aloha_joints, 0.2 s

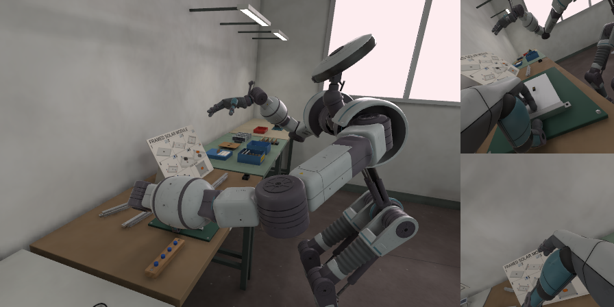R joints 24 65 30 138 -115 61 -80, 609 -338 1165, 49 76 -43, 82 -57 -9, 119, tips 21 -14 152, 30 130 154, 6 130 155. L joints 103 46 -86 76 132 -77 -83, 719 195 814, -20 -17 -96, 24 95 -22, 12, tips 25 -35 133, 26 -80 135, 8 -55 82. Torso joints 397. Camera 549 1076 1385, 0 -95 -30, -100 -1 4
[1.790, 0.797, -1.498, 1.328, 2.297, -1.345, -1.442, 0.10, 0.025, -0.035, 0.133, 0.026, -0.080, 0.135, 0.008, -0.055, 0.082, 0.423, 1.135, 0.519, 2.400, -2.010, 1.056, -1.403, 1.00, 0.021, -0.014, 0.152, 0.030, 0.130, 0.154, 0.006, 0.130, 0.155, 0.397]

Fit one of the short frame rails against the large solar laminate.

[1.789, 0.797, -1.498, 1.327, 2.298, -1.345, -1.443, 0.17, 0.024, -0.029, 0.133, 0.026, -0.084, 0.135, 0.008, -0.055, 0.090, 0.424, 1.136, 0.517, 2.400, -2.010, 1.056, -1.402, 1.00, 0.021, -0.014, 0.152, 0.030, 0.130, 0.154, 0.006, 0.130, 0.155, 0.397]
